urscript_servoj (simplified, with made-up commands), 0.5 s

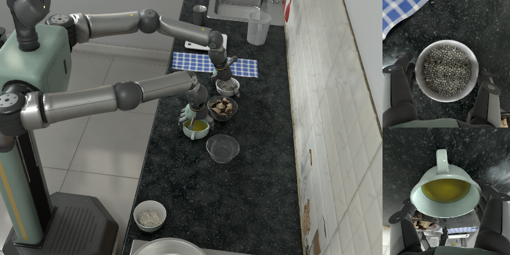R joints 95 -18 -121 43 -50 32 -11, 621 187 50, 2 30 -95, -100 8 0, 110, tips 0 -65 145, 23 58 147, 0 62 147, -23 59 147. L joints 89 35 -106 42 -64 -6 -125, 739 481 38, 27 25 -93, 70 -71 1, 126, tips 0 74 145, 23 -72 147, 0 -72 147, -23 -72 147. Torso joints 735. Camera 668 -1176 1345, -3 72 -69, 99 11 6
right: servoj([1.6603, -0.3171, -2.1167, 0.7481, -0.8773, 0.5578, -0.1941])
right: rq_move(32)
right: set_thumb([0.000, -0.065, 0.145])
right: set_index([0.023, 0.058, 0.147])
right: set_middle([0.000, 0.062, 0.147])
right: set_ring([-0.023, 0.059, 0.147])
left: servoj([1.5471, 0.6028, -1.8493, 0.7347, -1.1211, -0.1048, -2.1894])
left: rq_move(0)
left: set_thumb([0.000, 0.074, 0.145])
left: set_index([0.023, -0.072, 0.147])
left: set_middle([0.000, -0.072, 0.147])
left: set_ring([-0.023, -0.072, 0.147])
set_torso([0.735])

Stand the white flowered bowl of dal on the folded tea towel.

right: servoj([1.6595, -0.3193, -2.1181, 0.7446, -0.8765, 0.5588, -0.1945])
right: rq_move(62)
right: set_thumb([0.000, -0.055, 0.147])
right: set_index([0.023, 0.051, 0.148])
right: set_middle([0.000, 0.054, 0.148])
right: set_ring([-0.023, 0.052, 0.148])
left: servoj([1.5481, 0.6047, -1.8477, 0.7426, -1.1229, -0.1087, -2.1844])
left: rq_move(4)
left: set_thumb([0.000, 0.071, 0.145])
left: set_index([0.023, -0.068, 0.147])
left: set_middle([0.000, -0.069, 0.147])
left: set_ring([-0.023, -0.068, 0.147])
